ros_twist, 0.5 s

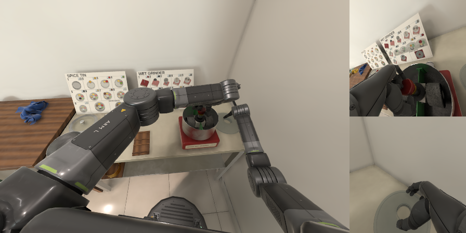R 659 -303 87, 39 24 -89, 51 -86 -1, 76, tips 15 1 125, 24 92 126, 6 92 126, -10 40 66, -22 39 60. L 534 -80 216, 0 0 -100, -73 -68 0, 29, tips 16 -16 107, 16 -77 108, 6 -44 74, -10 -41 64, -22 -40 58. Base. Head 7 47. Camera 73 6 661, 68 8 -73, 12 -99 0

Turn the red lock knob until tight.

right_twist: {linear: {x: 0.000, y: 0.001, z: 0.000}, angular: {x: 0.00, y: 0.00, z: 0.00}}
right_gripper: {position: 0.076}
right_thumb: {thumb_x: 0.000, thumb_y: 0.000, thumb_z: 0.000}
right_index: {index_x: 0.000, index_y: 0.000, index_z: 0.000}
right_middle: {middle_x: 0.000, middle_y: 0.000, middle_z: 0.000}
right_ring: {ring_x: 0.000, ring_y: 0.000, ring_z: 0.000}
right_little: {little_x: 0.000, little_y: 0.000, little_z: 0.000}
left_twist: {linear: {x: 0.000, y: 0.001, z: 0.000}, angular: {x: -0.01, y: -0.01, z: -0.01}}
left_gripper: {position: 0.023}
left_thumb: {thumb_x: 0.002, thumb_y: -0.011, thumb_z: 0.000}
left_index: {index_x: 0.003, index_y: 0.010, index_z: 0.000}
left_middle: {middle_x: 0.000, middle_y: 0.000, middle_z: 0.000}
left_ring: {ring_x: 0.000, ring_y: 0.002, ring_z: 0.002}
left_little: {little_x: -0.001, little_y: 0.002, little_z: 0.002}
cmd_vel: {linear: {x: 0.000, y: 0.000}, angular: {z: 0.000}}
head: {pan: 0.00, tilt: 0.00}
